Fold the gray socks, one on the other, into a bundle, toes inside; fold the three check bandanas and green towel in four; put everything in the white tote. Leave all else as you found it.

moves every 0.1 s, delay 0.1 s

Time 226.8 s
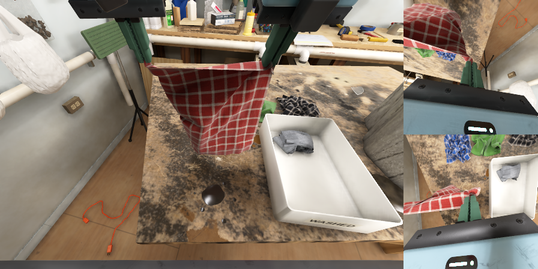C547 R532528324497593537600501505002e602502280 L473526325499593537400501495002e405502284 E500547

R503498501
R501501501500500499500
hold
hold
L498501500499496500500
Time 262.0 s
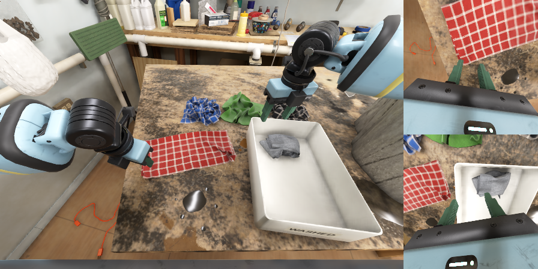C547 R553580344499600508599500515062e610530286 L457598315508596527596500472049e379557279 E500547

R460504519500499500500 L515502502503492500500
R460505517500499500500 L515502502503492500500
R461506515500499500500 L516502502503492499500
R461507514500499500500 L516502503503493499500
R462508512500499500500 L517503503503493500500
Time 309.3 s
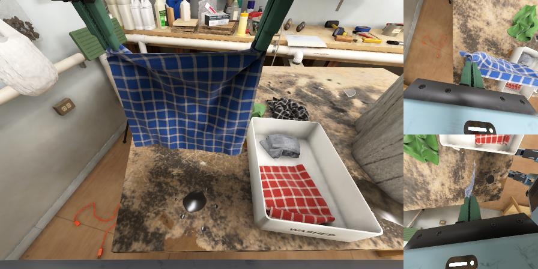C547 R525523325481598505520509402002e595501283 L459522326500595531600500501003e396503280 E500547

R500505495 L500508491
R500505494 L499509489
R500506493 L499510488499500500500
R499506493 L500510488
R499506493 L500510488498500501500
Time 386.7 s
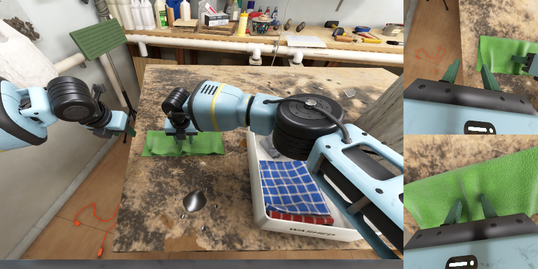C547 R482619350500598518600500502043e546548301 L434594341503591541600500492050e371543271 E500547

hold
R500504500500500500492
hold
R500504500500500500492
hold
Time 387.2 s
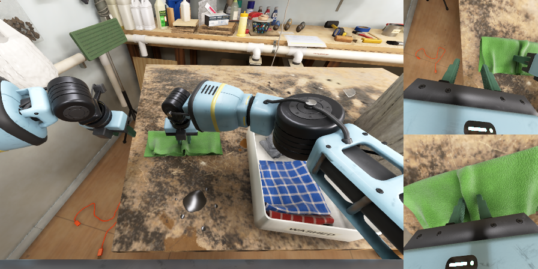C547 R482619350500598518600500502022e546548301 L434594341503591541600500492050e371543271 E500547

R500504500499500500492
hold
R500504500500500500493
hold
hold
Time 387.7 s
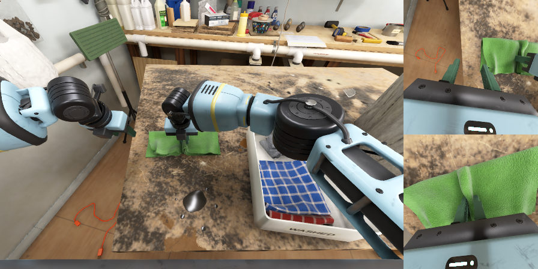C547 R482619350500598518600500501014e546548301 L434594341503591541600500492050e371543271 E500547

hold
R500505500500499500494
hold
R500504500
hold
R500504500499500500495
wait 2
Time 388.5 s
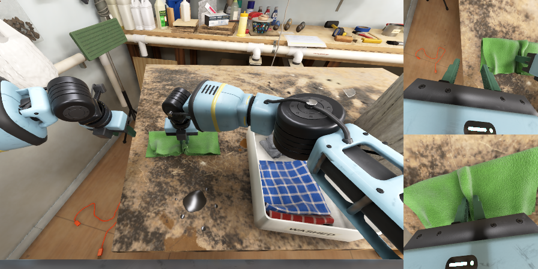C547 R482619350499599517600500502013e546549301 L434594341503591541600500492050e371543271 E500547

hold
R500496500
R500491500
R499485499501500499500
R499479499
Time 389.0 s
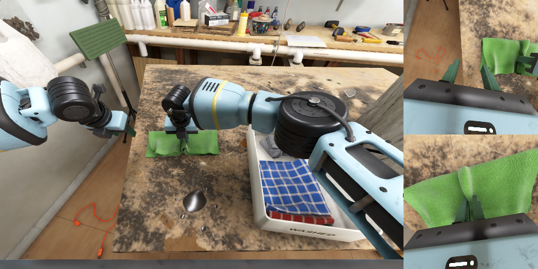C547 R482615350500598517600500502011e547546301 L434594341503591541600500492050e371543271 E500547

R499475499500500500496
R500475498
R500476498500500500492
R500476499500501500500
R500476498500501500497
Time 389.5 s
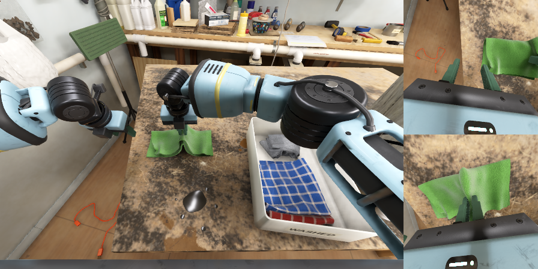C547 R482602349500598518600500502009e548539301 L434594341503591541600500492050e371543271 E500547

R500475498
R501476498500500500496
R501476498
R500476498500501500500
R500476497
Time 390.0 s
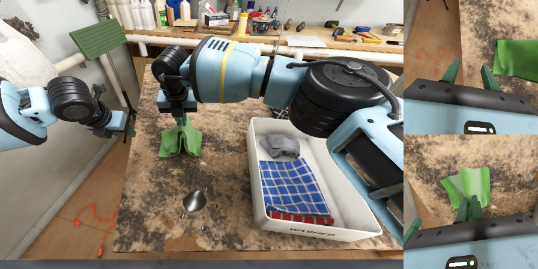C547 R482588348500598518600500501009e550532301 L434594341503591541600500492050e371543271 E500547

R500476497
R500477498
R500481498
R500486498
R501493499
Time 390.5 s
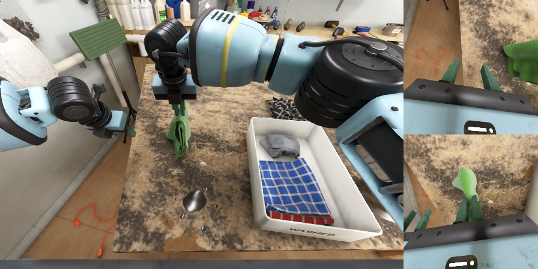C547 R482578347500598518600499501009e550526300 L434594341503591541600500492050e371543271 E500547

hold
R500500500
hold
hold
hold
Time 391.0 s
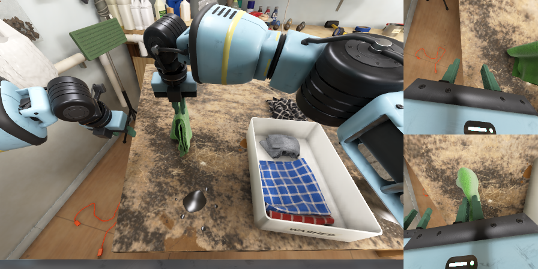C547 R482577347500598518600499501009e550526300 L434594341503591541600500492050e371543271 E500547

hold
hold
hold
hold
hold
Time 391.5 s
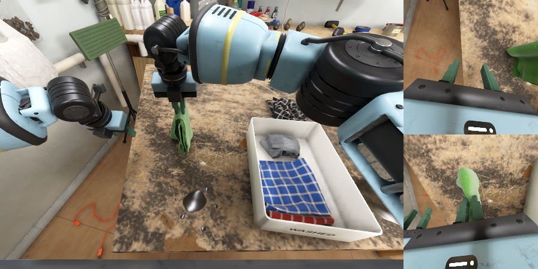C547 R482577347500598518600499501009e550526300 L434594341503591541600500492050e371543271 E500547

hold
hold
hold
hold
hold
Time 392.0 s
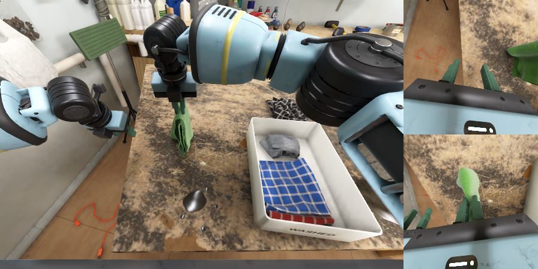C547 R482577347500598518600499501009e550526300 L434594341503591541600500492050e371543271 E500547

hold
hold
R506493499500504500500
R512485498500507500500
R518477498499509500500
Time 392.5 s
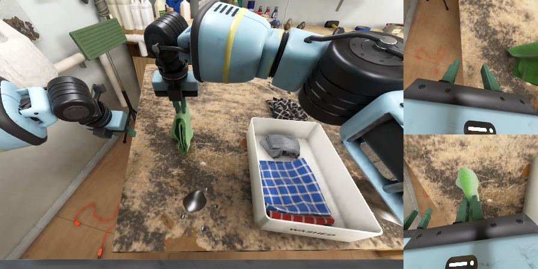C547 R485574346501598518600500496009e552524300 L434594341503591541600500492050e371543271 E500547

R522475497499511500500
R523474497500512500500
R523476497500512501500
R523479497500513500500
R523483496499513500500
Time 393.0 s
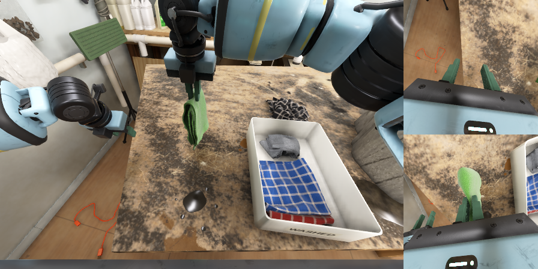C547 R497561345504598517597500475009e561517298 L434594341503591541600500492050e371543271 E500547

R522487496499512500500
R522491497500512500500
R523493497500513500500
R523495496500513500500
R522496495500513500500e517494496
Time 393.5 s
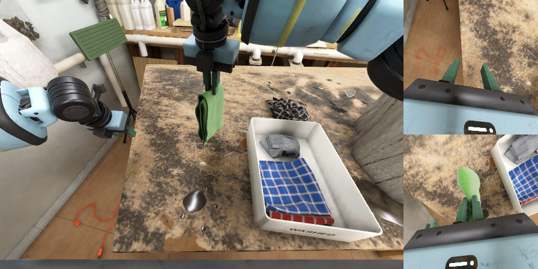C547 R509556343508598515588500453009e571514297 L434594341503591541600500492050e371543271 E500547

R522496496500514500500e516492495
R522496496500514500500e517495495
R522497496499513500500
R522499496499513500500
R522497496500514500500
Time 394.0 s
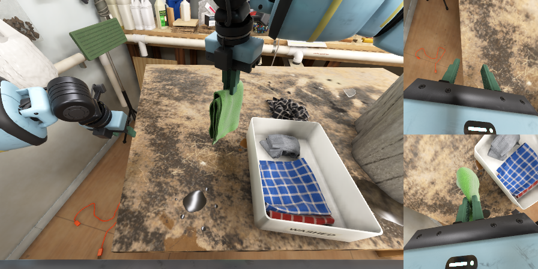C547 R521554340511599513574500433009e580512294 L434594341503591541600500492050e371543271 E500547

R523498496500514499500
R523498496500513499500
R523498496500513500500
R523499497500513500500
R524499497499513500500
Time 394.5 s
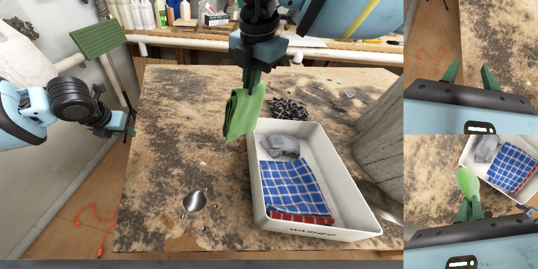C547 R533554338514598510556500417009e589511291 L434594341503591541600500492050e371543271 E500547

R524500498499514500500
R525500498500514500500
R527500498500513500500
R529500498500513500500e519499490
R530501498500514500500e518499490
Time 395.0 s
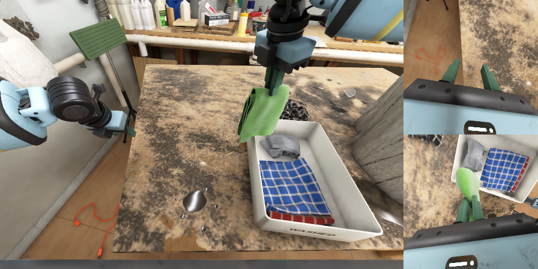C547 R547554337516599506534500406009e599512287 L434594341503591541600500492050e371543271 E500547

R530501499500514500500e518501490
R530502499500513499500
R529502499500513499500
R527502498500513500500
R524503498500513500500
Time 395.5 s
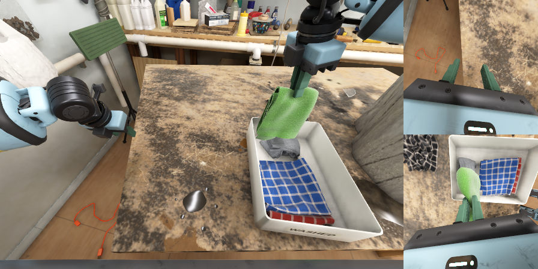C547 R563554336517599502510500401008e608513282 L434594341503591541600500492050e371543271 E500547

R522504499500513500500
R518506500500512500500
R514509500500510500500
R511518500500508500500
R509526500500506500500
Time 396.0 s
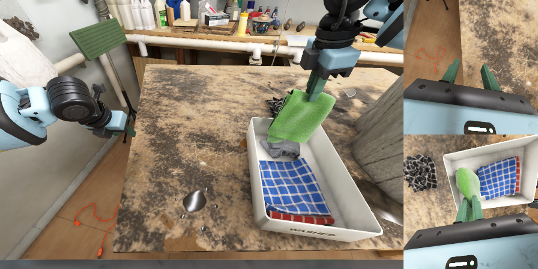C547 R572560336517599498491500400008e613516279 L434594341503591541600500492050e371543271 E500547

R506526500500504500500
R503521500500502500500e504506499
R501511500
R500503500500501500500
hold
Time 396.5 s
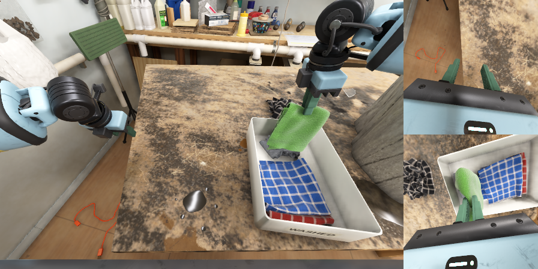C547 R574569336517599498487500401008e615520279 L434594341503591541600500492050e371543271 E500547

hold
hold
hold
hold
hold
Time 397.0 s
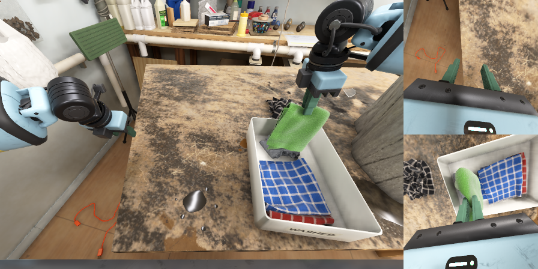C547 R574569336517598498487500401008e615520279 L434594341503591541600500492050e371543271 E500547

hold
hold
hold
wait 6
R500505499500500501500
R499510498
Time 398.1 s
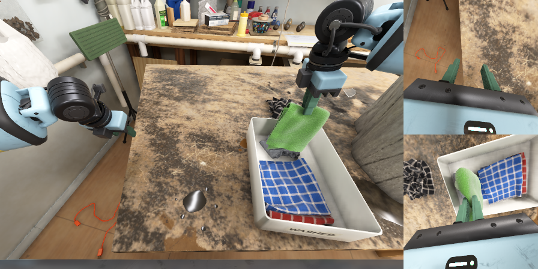C547 R574569336517599498487500401008e616520279 L434594341503591541600500492050e371543271 E500547

R499514496500500502500
R499516494501500502500
R499516491501500502500
R498515489
R498511487
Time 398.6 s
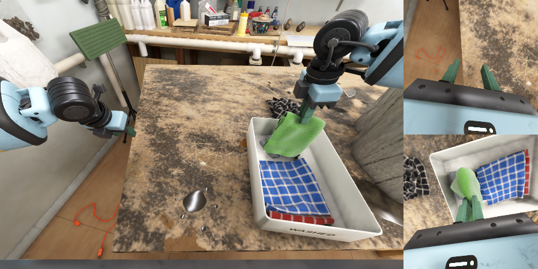C547 R573577333514599499488500401008e619524277 L434594341503591541600500492050e371543271 E500547

R498507485
R498504483
R498503481
R498503481499501500500
R498503481e507499492
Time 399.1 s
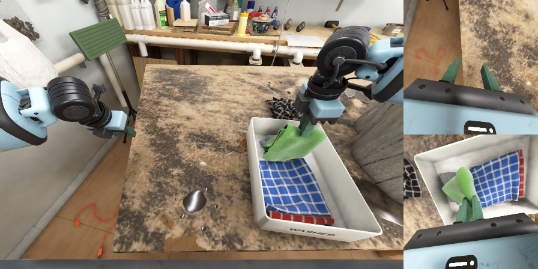C547 R572580324514599499488500401008e623526273 L434594341503591541600500492050e371543271 E500547

R499504482e506497492
R499504482e508500491
R498504482
R498505482
R499506483
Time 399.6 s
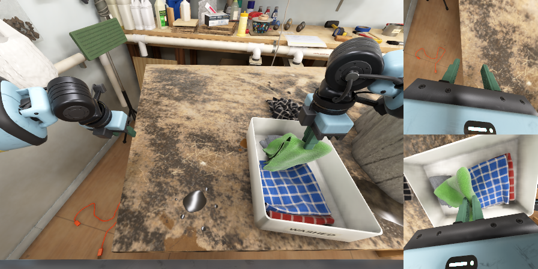C547 R571582314514599498488500401008e627526269 L434594341503591541600500492050e371543271 E500547

R499506483500500500500
R499507484501500500500
R499509485
R499510485501500500500
R499511485
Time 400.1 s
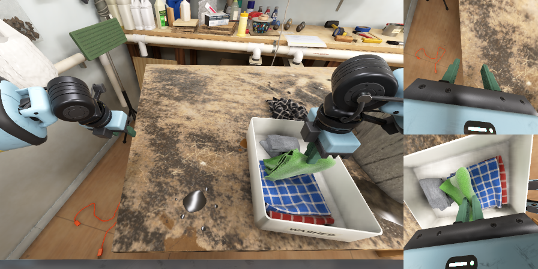C547 R571586305514599499488501401008e630528266 L434594341503591541600500492050e371543271 E500547

R500512486501501500500
R499513487502501500500
R499513487
R499513487501500500500
R499514488e501502498
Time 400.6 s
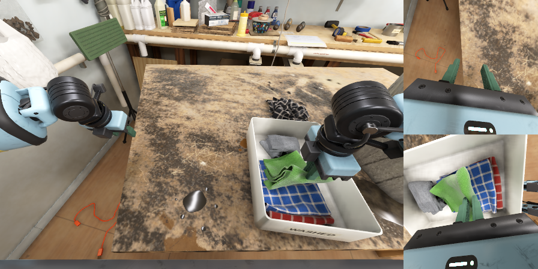C547 R570593298514599502488504401008e632532263 L434594341503591541600500492050e371543271 E500547

R500515489501500500500
R500514490
R500515490501500500500
R500516492
R500516492501500500500
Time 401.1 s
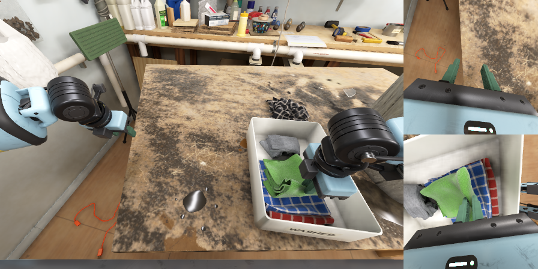C547 R570601292514599504488505401008e633535262 L434594341503591541600500492050e371543271 E500547

R500513494502500500500
R500509496
R500505498
hold
hold
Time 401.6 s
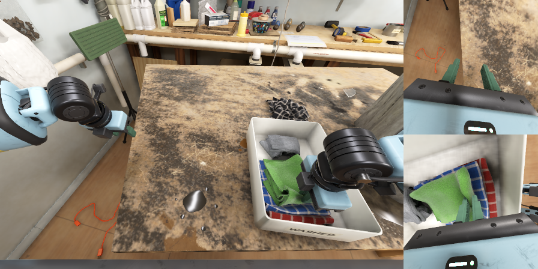C547 R570606290514599505489507401008e634537261 L434594341503591541600500492050e371543271 E500547

hold
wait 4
R500494502
R500488505499500500500
R500483507498501500500
R500480509498501500500
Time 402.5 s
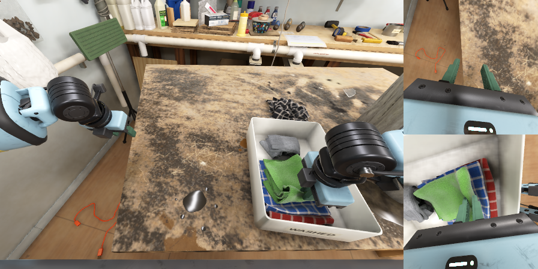C547 R570602292514599504488505401008e634535262 L434594341503591541600500492050e371543271 E500547

R500479510498500500500
R500479511498500500500e496488504
R500479512e495488503
R500480512499501500500e494488504
R500480513499501500500e494491505
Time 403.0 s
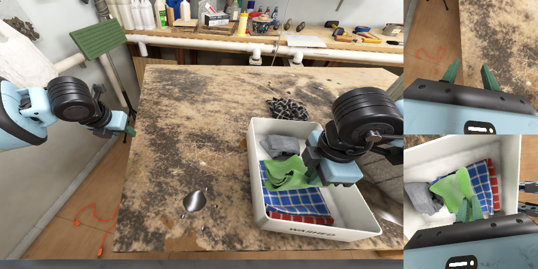C547 R570591298514599501488503401008e632529263 L434594341503591541600500492050e371543271 E500547

R501481514498501500500
R501482515
R501482516
R500484516499500500500
R501484517
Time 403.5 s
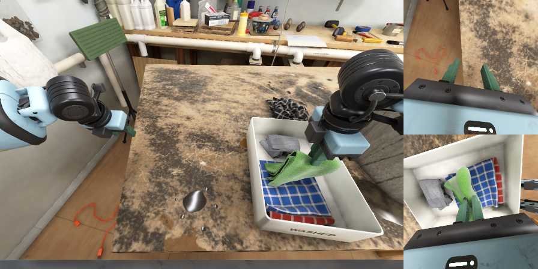C547 R571580306514599498488500401008e629525266 L434594341503591541600500492050e371543271 E500547

R501484519
R501484520
R501485521
R501487521
R502490521e491493508
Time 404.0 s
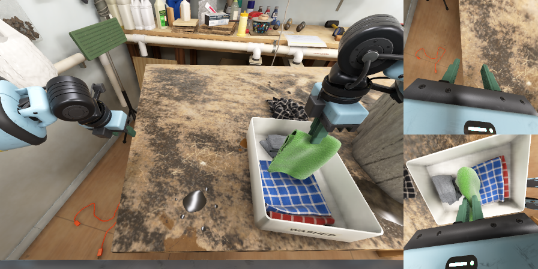C547 R571572316514599498488500401008e625522270 L434594341503591541600500492050e371543271 E500547

R502493522e492493507
R502496523
R502500523
R502501523
R502501523
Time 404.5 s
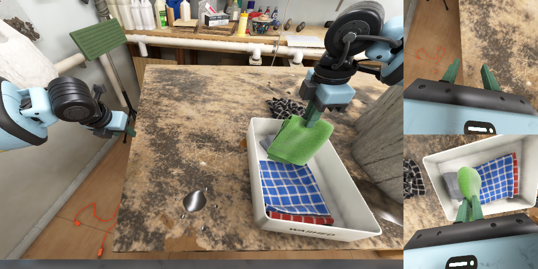C547 R572571329514599498488500401008e620521276 L434594341503591541600500492050e371543271 E500547

R502501519
R501501513
R500500507
hold
hold
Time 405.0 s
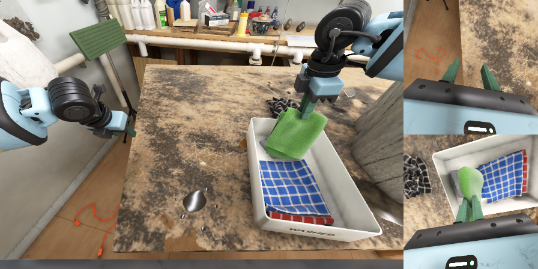C547 R573572335514599498488500401008e617522279 L434594341503591541600500492050e371543271 E500547

hold
hold
hold
hold
hold
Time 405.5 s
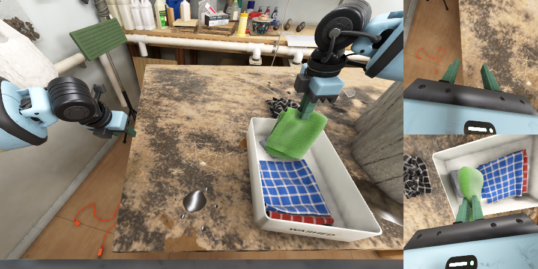C547 R573572335514599498488500401008e617522279 L434594341503591541600500492050e371543271 E500547

hold
hold
R500504498
R500508497
R500512495
